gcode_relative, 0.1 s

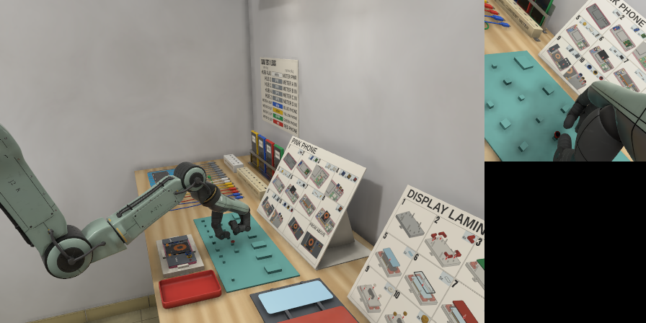R 545 352 34, 2 1 -100, 83 55 2, 2, tips 22 41 129, 24 72 131, 8 53 90, -13 48 79. Camera 619 -724 603, -3 96 -29, 100 1 -5

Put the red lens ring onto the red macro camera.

G91 G1 X1.3 Y0.5 Z-2.3 A0.0 B0.0 C0.0 S2.3
